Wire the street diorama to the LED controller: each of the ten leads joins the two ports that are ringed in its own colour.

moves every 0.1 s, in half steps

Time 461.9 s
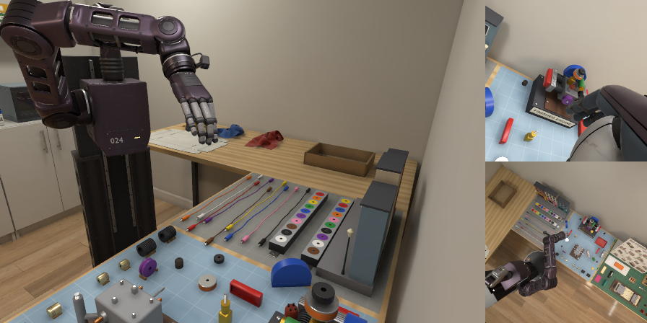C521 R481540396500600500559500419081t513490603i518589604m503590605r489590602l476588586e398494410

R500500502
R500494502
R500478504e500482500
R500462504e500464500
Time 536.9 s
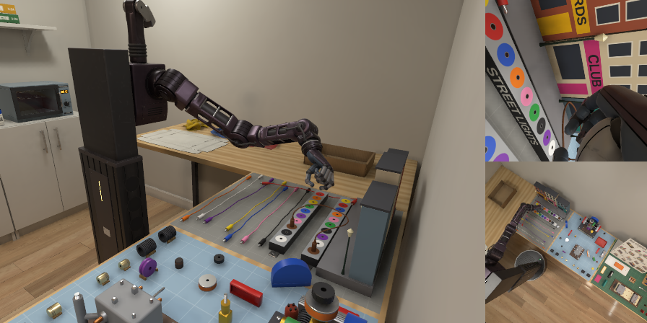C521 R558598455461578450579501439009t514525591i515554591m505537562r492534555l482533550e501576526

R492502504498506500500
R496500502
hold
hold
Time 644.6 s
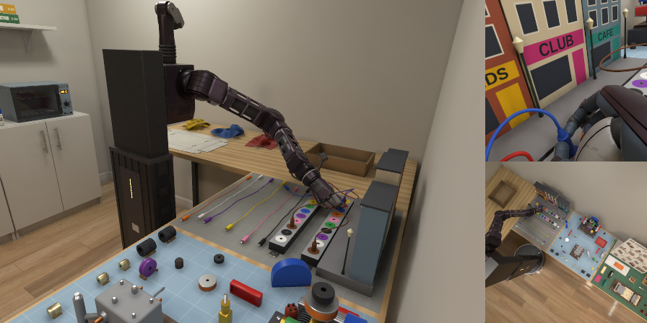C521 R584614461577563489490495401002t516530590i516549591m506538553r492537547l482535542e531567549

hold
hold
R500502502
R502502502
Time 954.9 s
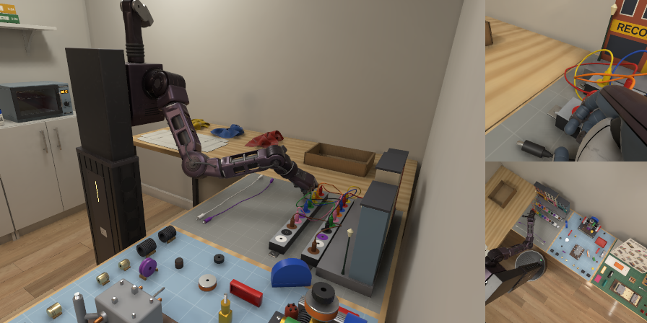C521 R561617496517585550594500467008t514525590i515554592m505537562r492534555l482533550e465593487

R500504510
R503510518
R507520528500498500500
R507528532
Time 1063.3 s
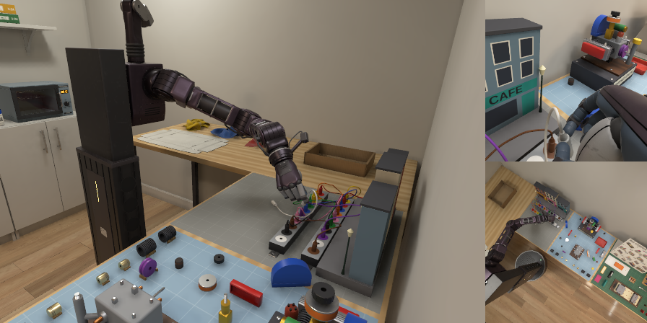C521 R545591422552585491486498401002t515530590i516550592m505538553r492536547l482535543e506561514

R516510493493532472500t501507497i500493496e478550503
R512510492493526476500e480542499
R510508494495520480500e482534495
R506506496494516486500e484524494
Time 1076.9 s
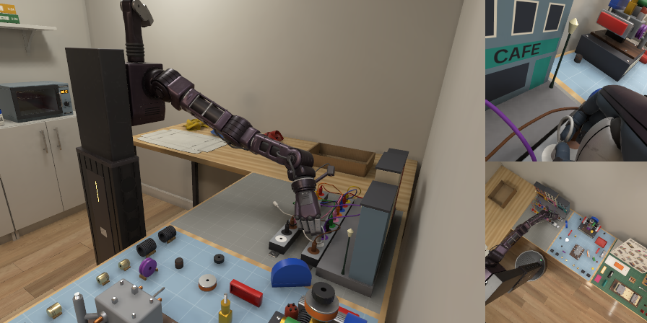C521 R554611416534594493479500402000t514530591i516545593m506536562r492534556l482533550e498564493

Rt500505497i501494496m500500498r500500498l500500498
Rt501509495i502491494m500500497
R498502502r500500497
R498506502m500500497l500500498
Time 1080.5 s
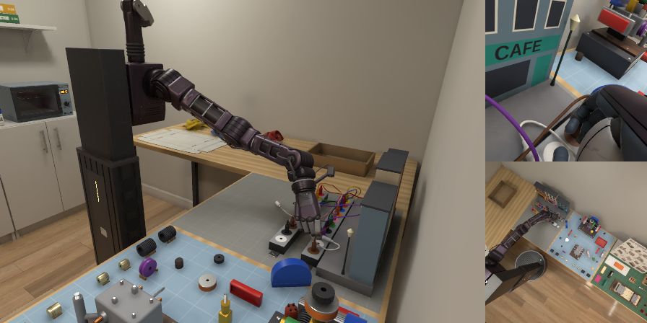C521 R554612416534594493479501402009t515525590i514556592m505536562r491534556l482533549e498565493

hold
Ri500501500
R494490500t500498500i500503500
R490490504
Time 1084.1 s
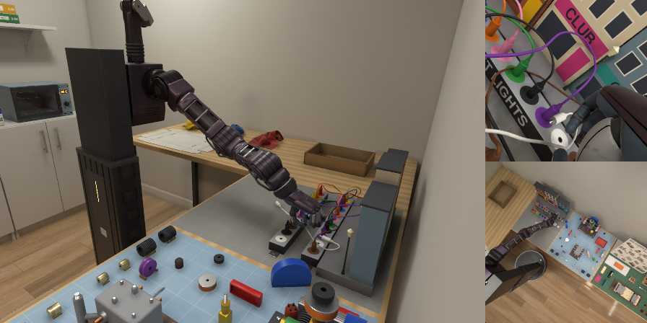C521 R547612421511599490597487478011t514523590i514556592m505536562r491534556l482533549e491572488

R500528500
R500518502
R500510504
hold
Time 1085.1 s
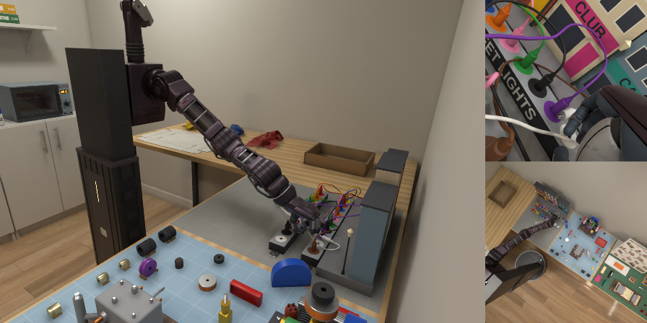C521 R548615421511599489597486479006t515526590i515552592m505536562r491534556l482533550e489573488

R498490504i500495500
R498494504i500495500
Rt500501500i500495500
Rt500497500i501495500
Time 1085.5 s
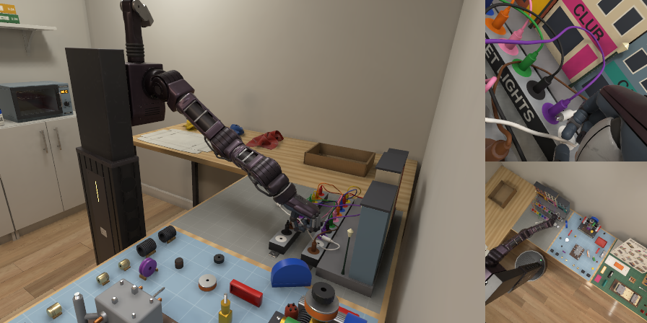C521 R548614421511599489597486479001t515528590i515547592m505536562r491534556l482533550e489573488

Ri501495499
Rt500502499i500498498r500500499
Rt500504500i500496499
R498496502i500496499
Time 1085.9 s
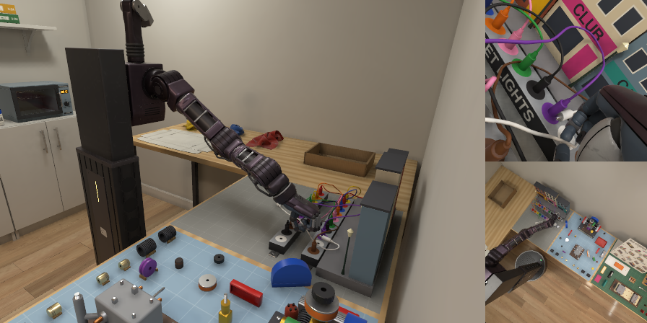C521 R548614421511599489597486479000t515529590i516543591m505536562r491534555l482533550e489573488

R498492502t500504501
R498486504t500505500i501496499
R496476506t500505500
R496470506t500505499
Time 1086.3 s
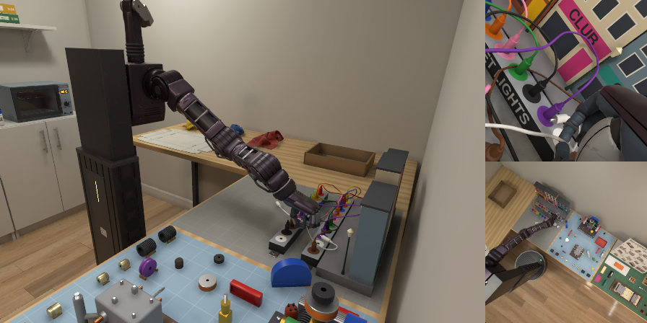C521 R547611421511599489597486479000t515531592i517542592m505536562r491534555l482533550e490573488

R496464506t500504498
R494464504t501507496i501493495m501500498r500500498l500500498
R494474504t501509494i501491493m501500497e508490502
R496482504t501509495r500500497l501500498
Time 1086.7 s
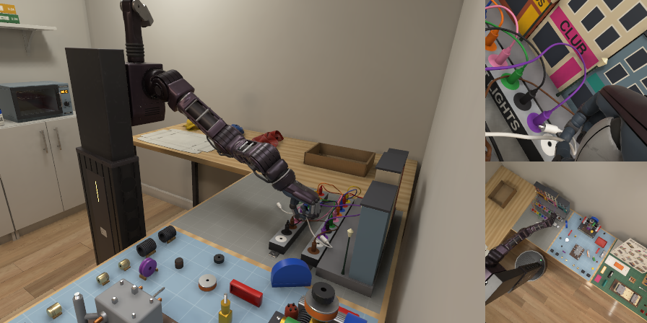C521 R546605422512599489597486479000t515532591i516542591m506537560r491534554l482533548e491572489

Rm500500497l501500498
Rr500500498
Ri501492495m500500497r500500498l500500498
Rr500500498l500500498
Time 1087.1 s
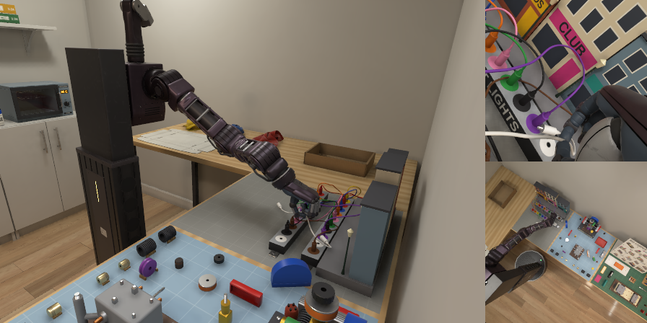C521 R546604422511599489597486479000t515532590i517542591m506537557r492533551l482533546e492572490

Rm500500497r500500498
Rr500500498l500501498
Rm500500498r500501498
R500500504m500501498
Rr500501499l500501499
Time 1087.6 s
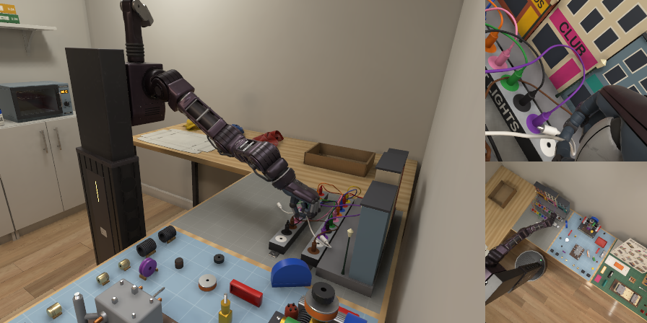C521 R546604422511599489597486479000t515532590i517542591m506537554r492534549l482534544e492572490

Rr500501499
R500498502
Rr500501499l500501499
R498492502500500498500
R496484502500500496500r500501499
R492468504502500494500
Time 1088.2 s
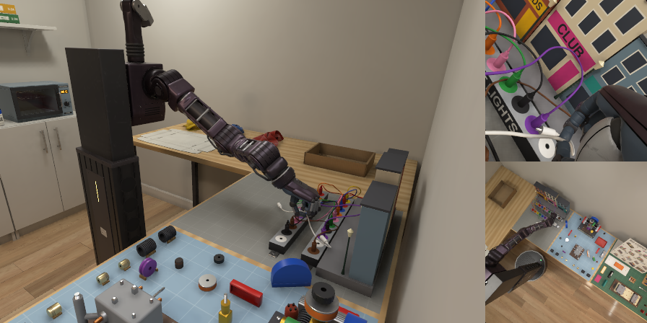C521 R546603422513599489597485479000t515532590i517542591m506538553r492535547l482535543e492572490

R490452504504500490500
R492444504504502488500e528464511
R492452504502502490500e551430522
R492462504504500492500e551414518
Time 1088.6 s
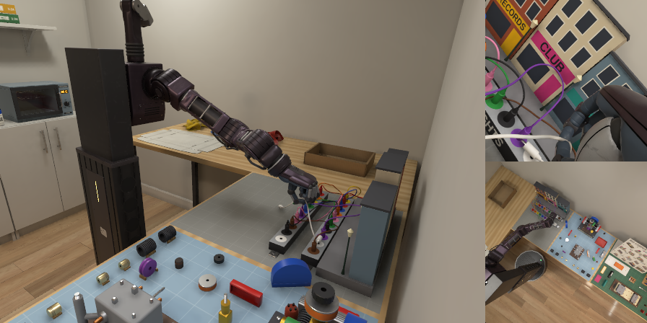C521 R545594422519598491595479477000t515532590i517542591m506538553r492536547l482535543e498564493

R492466504504500494500e536424507
R492456504502502492500e530420505
R490446506502502488500e526406503
R488440510504502486500e520398503
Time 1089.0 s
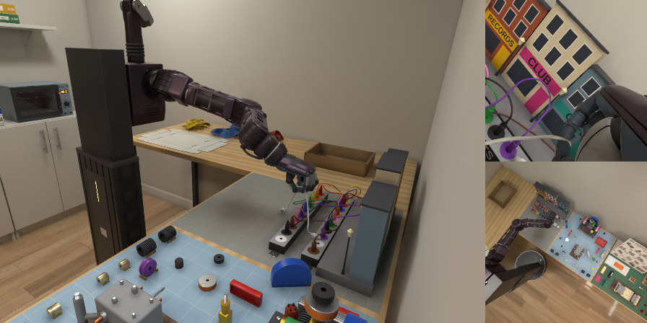C521 R544584423527596493593473476000t515532590i517542591m506538553r492536547l482535543e505546495

R488440512505502484500e512404498
R488442510505502484500
R490442512505502482500
R492448512505502484500e492418494
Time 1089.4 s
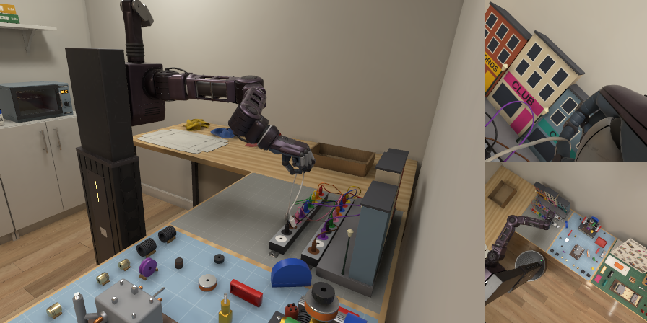C521 R541573424536593495590464474000t515532590i517542591m506538553r492536547l482535543e507529495

R494462510502500488500e488430492
R494474506502500492500e492464494
Re496488496
hold
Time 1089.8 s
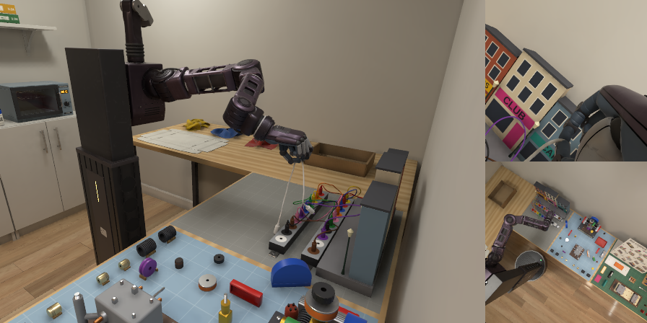C521 R540566425543590496587458473000t515532590i517542591m506538553r492536547l482535543e505519494

hold
hold
hold
hold
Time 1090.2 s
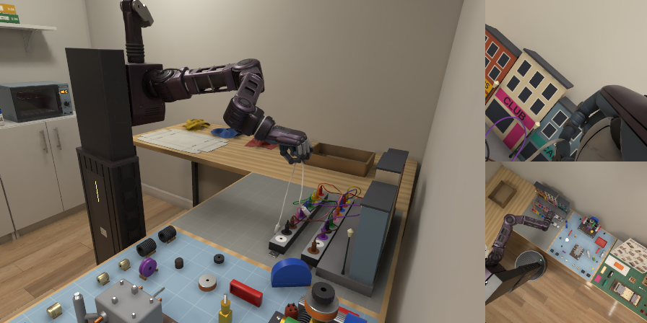C521 R540566425543590496587458473000t515532590i517542591m506538553r492536547l482535543e505519494

hold
hold
hold
hold
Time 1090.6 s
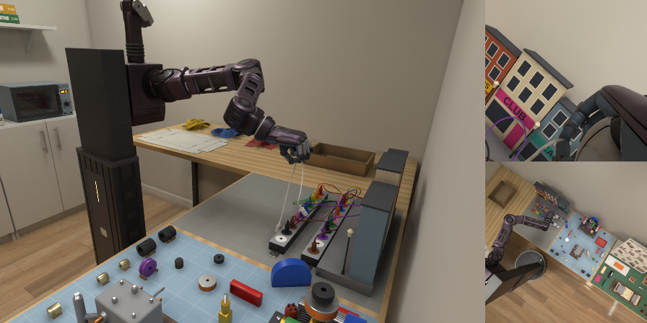C521 R540566425543590496587458473000t515532590i517542591m506538553r492536547l482535543e505519494

hold
hold
hold
hold
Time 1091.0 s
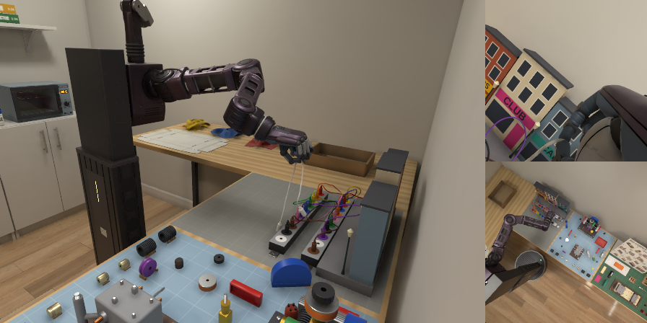C521 R540566425543590496587458473000t515532590i517542591m506538553r492536547l482535543e505519494

hold
hold
hold
hold
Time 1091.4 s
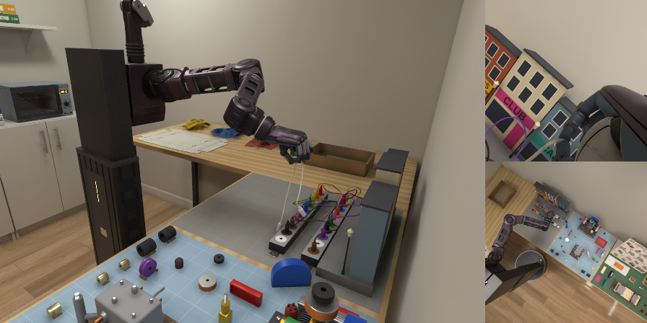C521 R540566425543590496587458473000t515532590i517542591m506538553r492536547l482535543e505519494

hold
hold
R492496510498500500500e500490504
R483492519496502498500e500474512
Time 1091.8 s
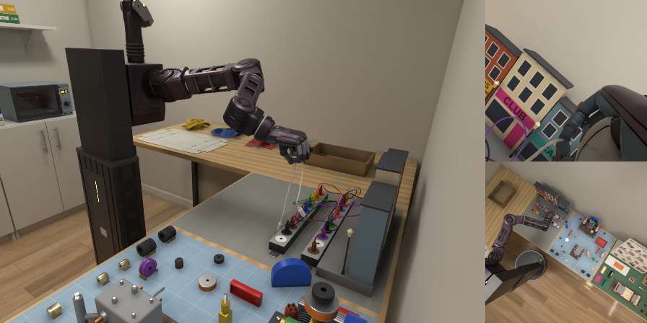C521 R540566426543590496587458473000t515532590i517542591m506538553r492536547l482535543e505518495

R471486533492502498500e497456520
R461482543490504498500e495444528
R458482551490504498500e493440532
R462484555492504500500e491444534
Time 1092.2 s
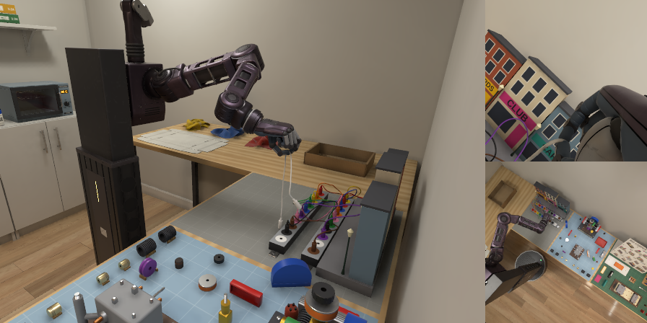C521 R533563434545589489585454474000t515532590i517542591m506538553r492536547l482535543e504507501

R472490559492502500500e487444534
R480494563492502502500e481440533
R486498568494502502500e475438531
R490500570494500502500e471442527
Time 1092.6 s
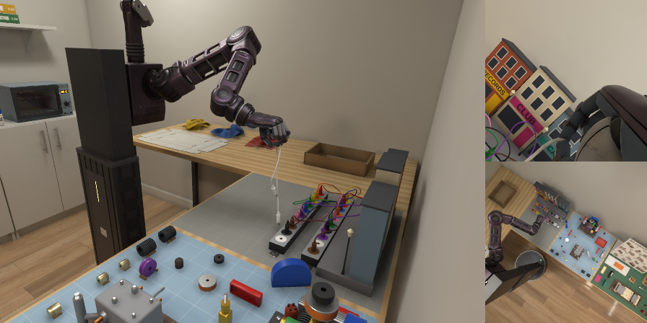C521 R529562444544588483584453474000t515532590i517542591m506538553r492536547l482535543e501494508

R494502570494500502500e469446523
R496502568494500504500e477458529
R498502568494500504500e491476542
R498504568494502502500e498488550
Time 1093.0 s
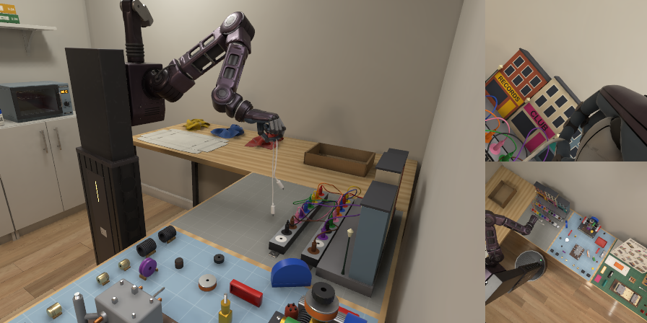C521 R528562460543588478585453476000t515532590i517542591m506538553r492536547l482535543e496485515

R496504568494502502500e498492554
R494504566494500502500
R490510562496502504500
R486520552498502506500
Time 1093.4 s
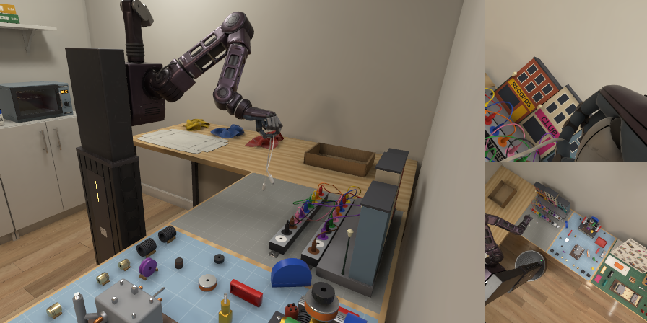C521 R527563472541587474585453477000t515532590i517542591m506538553r492536547l482535543e496484527

R484530515500502510500
R479536479504504510500e515518468
R475536455508504510500e516520444
R474530447508504508500e514520442
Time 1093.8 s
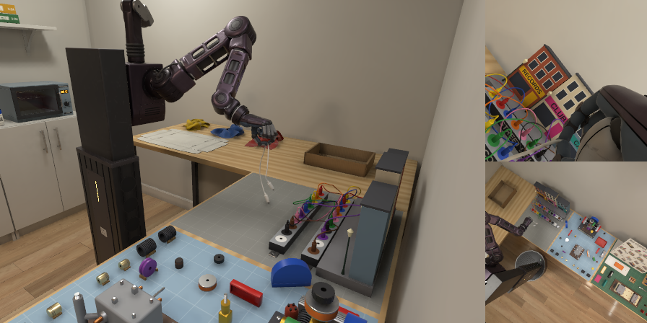C521 R523571472534591475588460474000t515532590i517542591m506538553r492536547l482535543e499488524

R474522447506504506500e510522442
R474516445504504504500e508522442
R474510443504502502500
R472510441504502500500
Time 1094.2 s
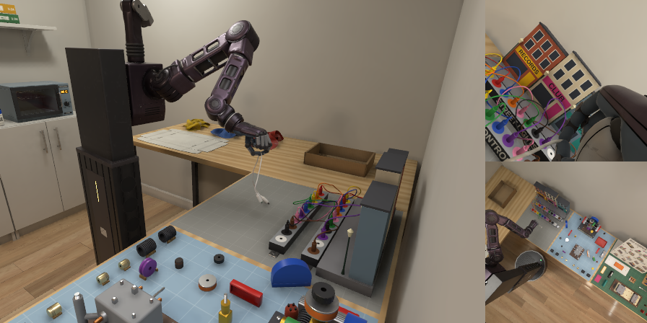C521 R517575460530593478589464471000t515532590i517542591m506538553r492536547l482535543e500492512

R474508443504504500500e498520446
R476506447e488508444
R479506457502502502500e487504454
R485504472
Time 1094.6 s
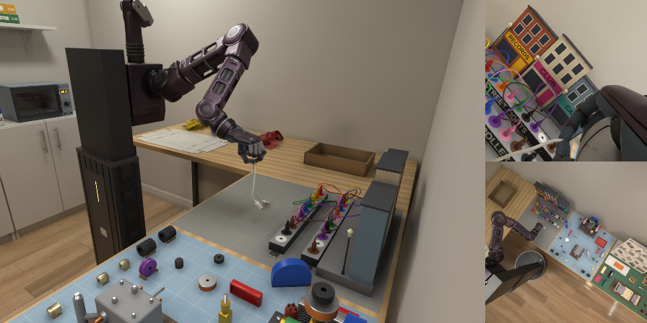C521 R512577449529593480588466468000t515532590i517542591m506538553r492536547l482535543e499495501

hold
R498498500
hold
hold
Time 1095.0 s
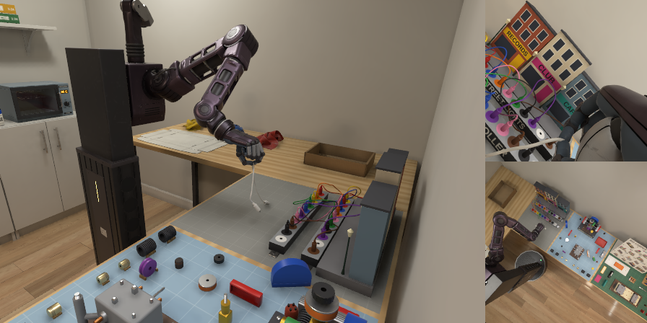C521 R511577447529594480588466468000t515532590i517542591m506538553r492536547l482535543e499496499

hold
hold
hold
hold
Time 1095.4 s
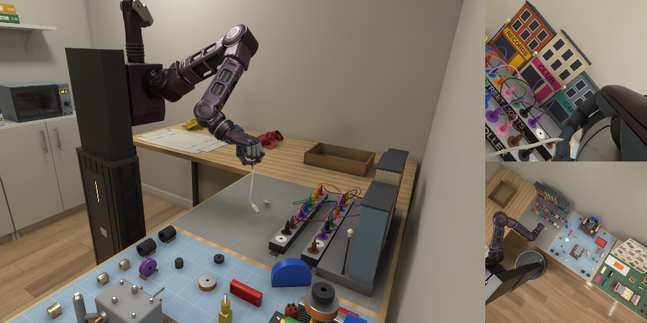C521 R511577447529594480588466468000t515532590i517542591m506538553r492536547l482535543e499496499

hold
hold
hold
hold
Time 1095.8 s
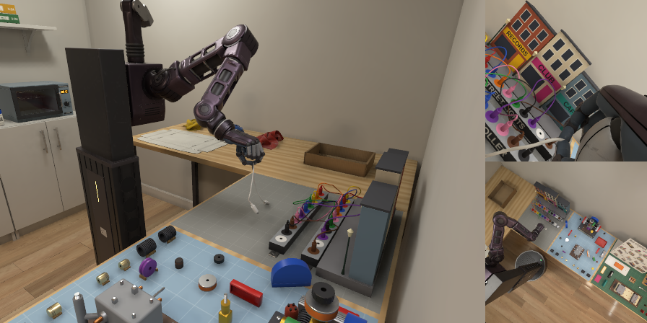C521 R511577447529594480588466468000t515532590i517542591m506538553r492536547l482535543e499496499

hold
hold
R496506498502500500500
R492512492504500500500
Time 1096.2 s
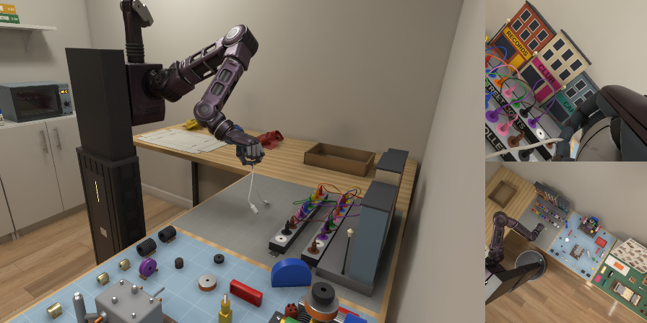C521 R511577447529594480588466468000t515532590i517542591m506538553r492536547l482535543e499496499

R486522486506502500500
R483530481508502500500
R481536483510500500500
R484536488510500500500
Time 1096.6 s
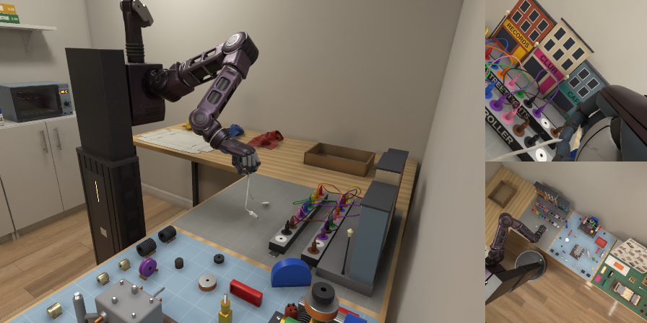C521 R508584443528595486588468465000t515532590i517542591m506538553r492536547l482535543e499502492

R498528504506502500500
R511520522502504502500
R519516535502504504500
R521518537502502504500
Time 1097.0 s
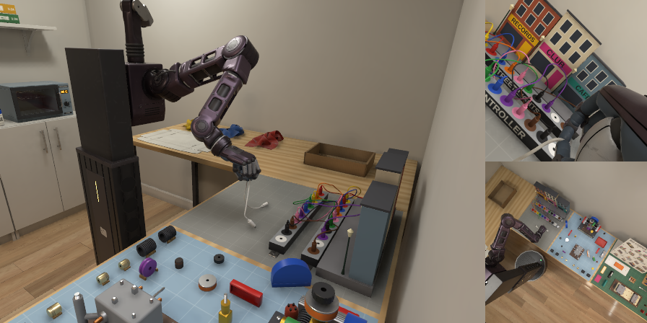C521 R509589446527596488588471462000t515532590i517542591m506538553r492536547l482535543e499503492

R523524539502502506500
R525528539502502508500
R527528541504504508500
R527530541504504508500e511504520
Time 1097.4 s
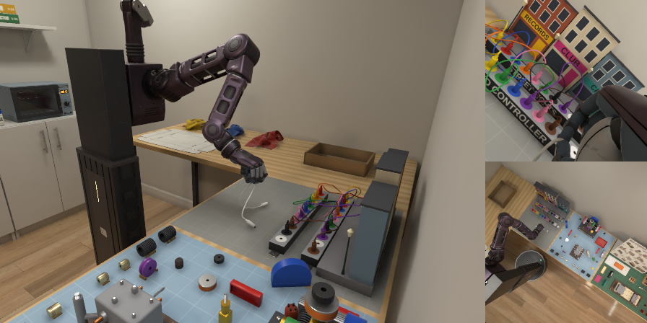C521 R515595454522597490588476460000t515532590i517542591m506538553r492536547l482535543e500502495

R529534541504504508500
R531538543506504510500
R533540543506504512500
R531542541506504512500e513518518
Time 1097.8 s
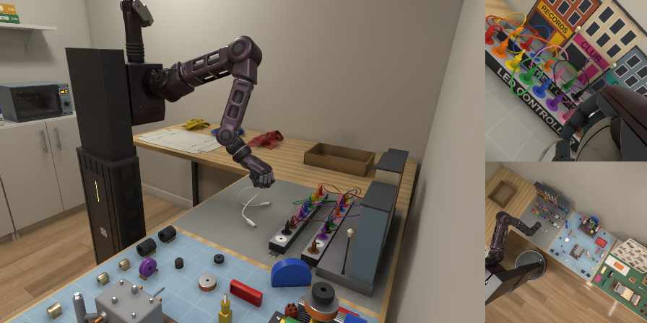C521 R521603463514599493589484456000t515532590i517542591m506538553r492536547l482535543e502504499

R527544539506504512500e515524518
R523546533506504512500e512526508
R517546525506504510500e508528496
R513546516506502508500
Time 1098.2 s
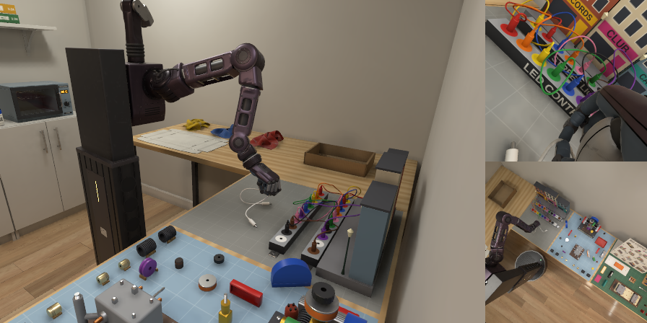C521 R526614470506600497588494453000t515532590i517542591m506538553r492536547l482535543e505509501

R510544512504502506500
R508542510504504506500
R506532508502502506500
R502520506502502504500
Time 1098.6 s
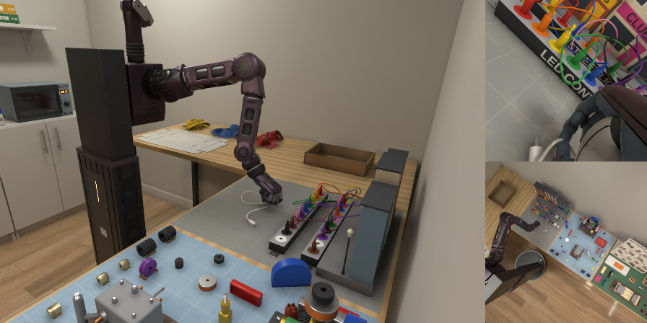C521 R528622472501600500587499451000t515532590i517542591m506538553r492536547l482535543e506515499

R500508502
hold
hold
hold
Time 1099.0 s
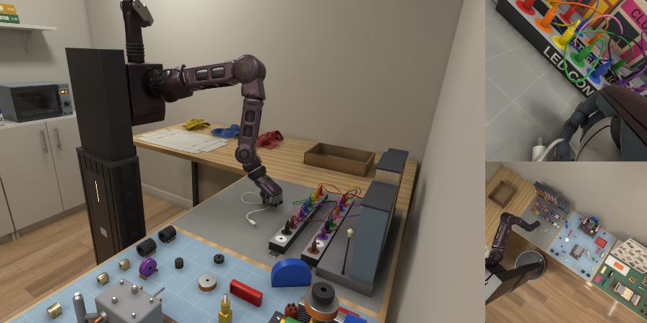C521 R528624472500600500587500451000t515532590i517542591m506538553r492536547l482535543e506516498

hold
R498500502t500507497i501494496r500500501l500500501
Rt500501498i500501498m500499504r500500503l501499503
Rt500495500i499509500m500500505r500498507l501498505
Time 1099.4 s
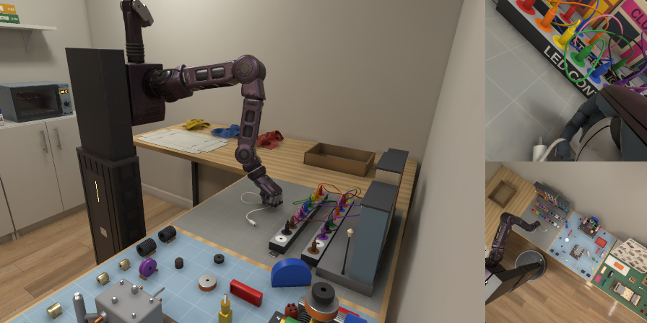C521 R528624472500600500587500451000t515532590i516542591m506537554r492536548l482535544e506516498

Rt500493500i499512500m500499508r500499504l500499504
Rt500492501i498512501
Rt500496501i499506501m500500504r500500502l500500501
Rl500500501
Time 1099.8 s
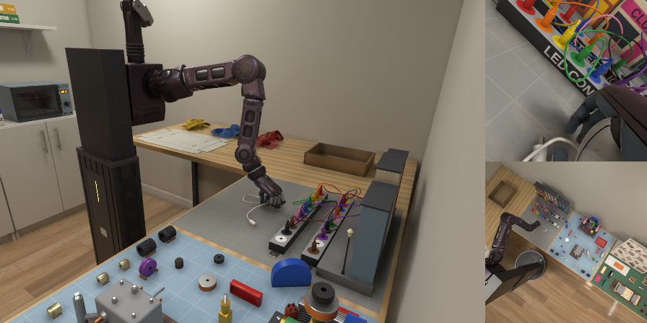C521 R528624472500600500587500451009t515524591i515555591m506536562r492534552l482534548e506516498

Ri500499500l500500501
Rr500500502l500500501
Rl501499502
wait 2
R500496502
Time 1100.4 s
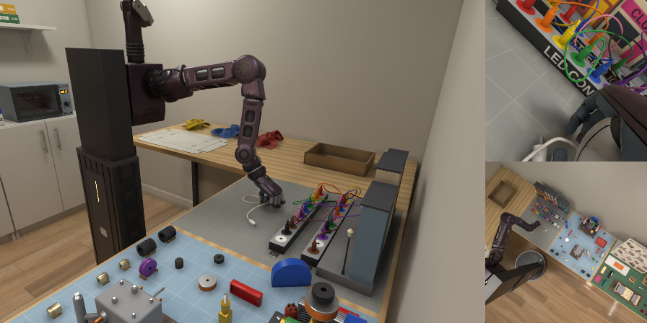C521 R528624472500600500587500451009t515524591i515554591m506537562r492534555l482533550e506516498

R500492502
R498484502
R498472500
R494456496498500496500
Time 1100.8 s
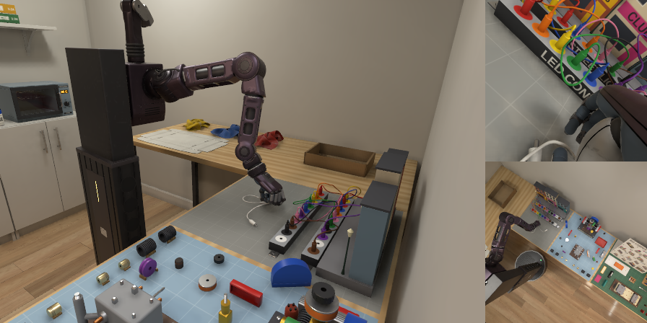C521 R528622472500600500587500451009t515524591i515554591m506537562r492534556l482533550e506513500

R486442486494500492500e492460510
R483432479492500488500
R481430477492498486500
R485442482494500488500
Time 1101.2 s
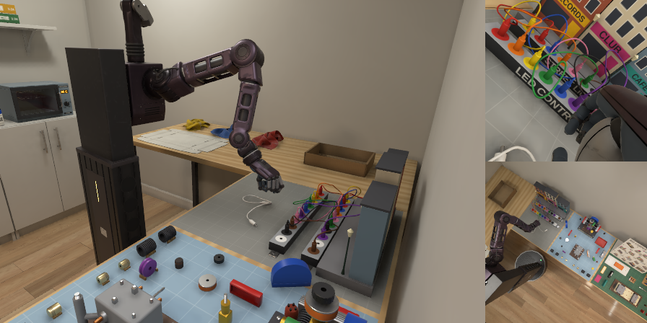C521 R525607468508600496587491452009t515524591i515554591m506537562r492534556l482533550e504504503

R488458488496500492500
R492476492496500496500
R498490498498500498500
hold
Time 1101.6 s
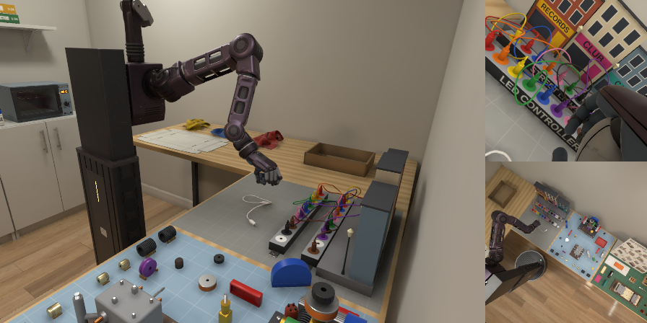C521 R524601465512599493587486452009t515524591i515554591m506537562r492534556l482533550e503501504

hold
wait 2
R498498498498500500500
R498494494496500500500
R498492490494500500500
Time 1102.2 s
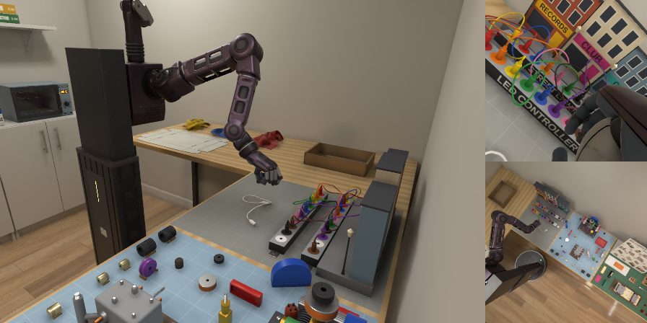C521 R524601465512599492586486452009t515524591i515554591m506537562r492534556l482533550e503501505

R498490486492498502500e506506514
R499486482490498502500e509510524
R499482478488498502500e513516530
R501478476484496501500e513516532
